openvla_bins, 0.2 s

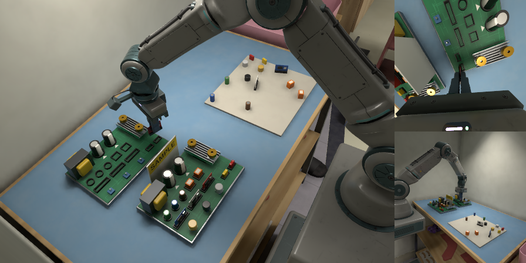R -122 -14 928, 6 65 76, -61 -58 54, 3. Base. Camera 774, -6 -65 -76

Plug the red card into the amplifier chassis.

101 147 120 126 112 107 0 128 128 128
